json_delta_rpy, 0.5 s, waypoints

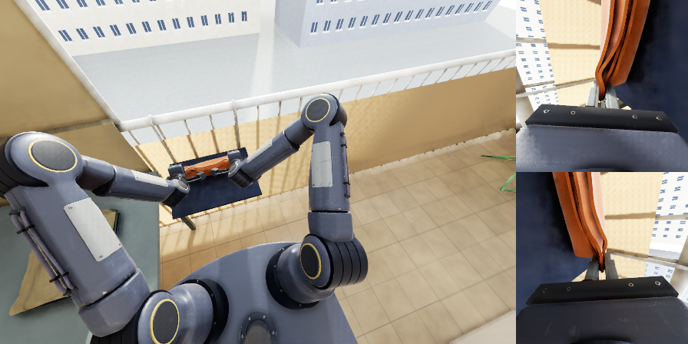R 570 -77 885, 82 -1 -57, 57 0 82, 10. L 571 144 884, 82 -1 -58, -58 1 -82, 9. Base. Camera 42 -22 1541, 54 -17 -83, -31 -95 0

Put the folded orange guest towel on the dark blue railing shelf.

{"right": {"position": {"x": -38.2, "y": 0.6, "z": -38.6}, "rotation": {"roll": 0.0, "pitch": 1.2, "yaw": -0.4}, "grip": 0.05}, "left": {"position": {"x": -38.0, "y": 0.5, "z": -37.7}, "rotation": {"roll": 0.1, "pitch": 1.4, "yaw": -0.1}, "grip": 0.05}, "base": {"forward": 0.1, "left": 0.0, "turn_left": -0.1}}
